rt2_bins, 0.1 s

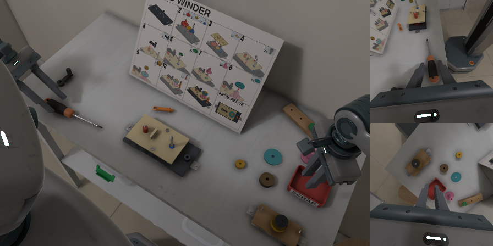R 505 -303 130, 0 0 -100, 78 62 0, 20. L 358 417 43, 6 -68 -73, -100 -8 -1, 46. Base. Camera 79 -203 850, 46 27 -85, 55 -84 3

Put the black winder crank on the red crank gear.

0 128 128 128 128 128 128 216 132 134 131 143 125 93 164 128 128 128
